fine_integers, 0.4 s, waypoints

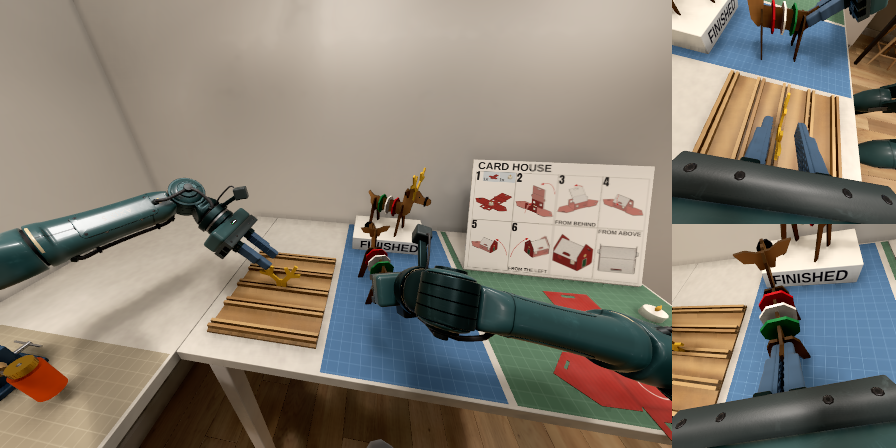R 466 -37 91, 74 22 -64, 28 -96 -1, 3. L 483 230 101, 1 -74 -67, -100 -2 1, 29. Base. Camera 118 15 431, 84 14 -52, 16 -99 0
46601,-3701,9066,-27097,-3795,-12732,331,48324,23003,10082,17462,-17123,7630,2902,0,0,0

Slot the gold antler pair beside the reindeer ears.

46597,-3728,9085,-27093,-3806,-12726,4,48235,23362,9071,17402,-17167,7615,2902,-4,-4,0
